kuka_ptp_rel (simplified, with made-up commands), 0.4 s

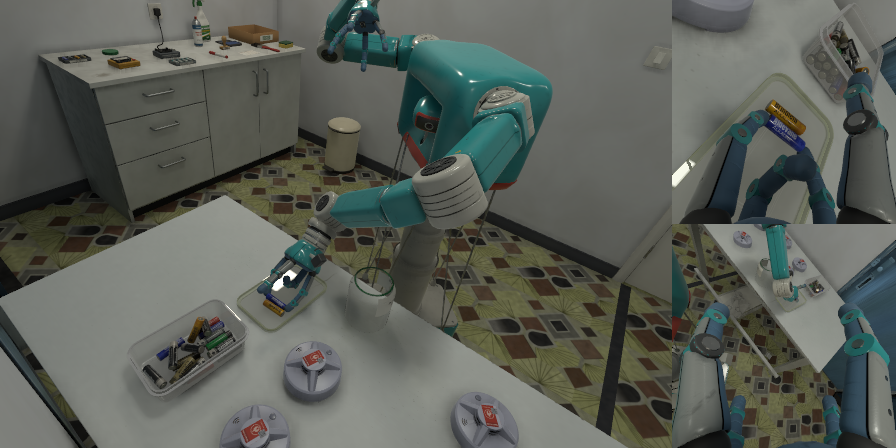R joints 77 37 -19 130 91 -90 135, 321 -30 413, 21 73 -64, 88 -44 -21, 126, tips 0 -73 123, 72 0 123, 0 72 123, -72 0 123. L joints 67 66 -98 106 -154 77 126, 510 445 17, 54 54 -65, 46 46 76, 50, tips 0 81 120, 30 0 130, 0 17 79, -30 0 130. Torso joints 432. Camera 515 966 615, -16 -78 -61, -99 12 10

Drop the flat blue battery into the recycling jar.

R: PTP_REL {A1 0.12, A2 0.07, A3 0.15, A4 0.05, A5 0.16, A6 -0.06, A7 0.10}
L: PTP_REL {A1 4.93, A2 5.66, A3 1.93, A4 7.32, A5 6.06, A6 4.29, A7 -2.63}
L: GRIP(49.6)
SET_torso({t1 -0.8})
